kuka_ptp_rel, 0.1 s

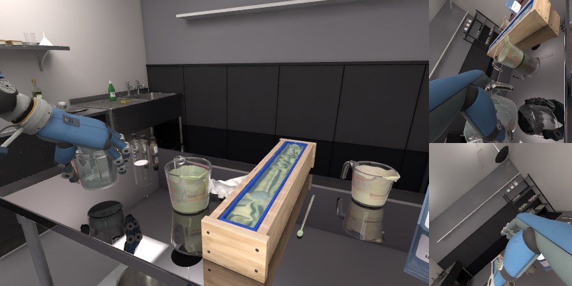R joints 160 42 -30 120 -71 54 85, 661 -478 1337, 56 78 -27, 83 -55 11, 154, tips 26 -17 196, 37 167 198, 7 168 200, -22 168 194. L joints 121 28 18 115 6 36 -81, 706 302 1003, 33 33 -89, -77 63 -5, 109, tips 27 -12 198, 36 -146 203, 8 -149 200, -22 -150 194. Torso joints 441. Camera 266 -333 1315, 84 44 -32, 45 -89 -2

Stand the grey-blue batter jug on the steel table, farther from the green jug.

L: PTP_REL {A1 -1.02, A2 0.17, A3 0.13, A4 -0.47, A5 -0.78, A6 0.32, A7 0.29}
L: GRIP(94.4)
